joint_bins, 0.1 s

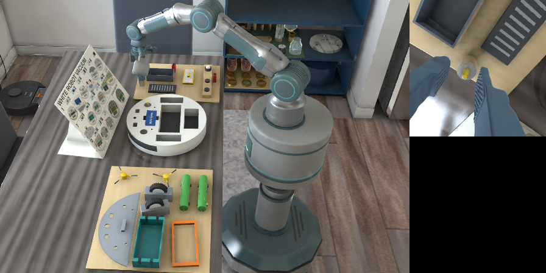R joints 28 60 62 0 59 -44, 641 -336 822, 0 0 -100, -28 96 0, 40. Torso joints 129. Base. Camera 337 1475 2103, 0 -74 -67, -100 -2 2

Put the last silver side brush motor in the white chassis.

128 130 127 128 127 128 114 128 128 128 128
